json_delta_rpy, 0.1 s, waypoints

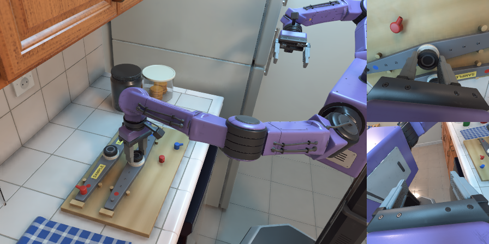R 306 -26 312, -40 80 -44, 90 44 -1, 94. L 559 501 65, 0 0 -100, 8 100 0, 44. Camera 46 1003 742, 45 -66 -60, -79 -60 8

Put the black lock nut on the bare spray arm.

{"right": {"position": {"x": -0.3, "y": 0.1, "z": -0.1}}, "left": {"position": {"x": -0.1, "y": 0.0, "z": -2.0}, "rotation": {"roll": 0.0, "pitch": 0.0, "yaw": -31.5}, "grip": 0.41}}
